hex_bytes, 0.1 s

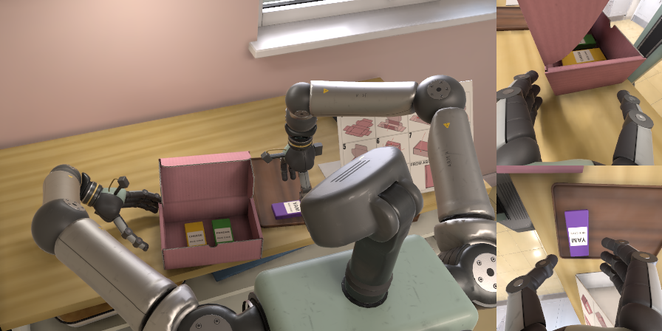R 164 959 1001, 7 100 3, -24 -1 97, 68, tips 0 -44 145, 23 42 146, 0 42 147, -23 42 147. L -216 1013 902, 84 53 -10, -11 0 -99, 123, tips 0 71 145, 23 -70 147, 0 -70 146, -23 -69 146. Base. Camera 1920, 2 67 75, 100 -3 0

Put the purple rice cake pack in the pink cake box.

80E8028487FB82380B7998008228008007E28008007EF8008007EF80080080080080080080004E800800800800800800800800800800800800800800800
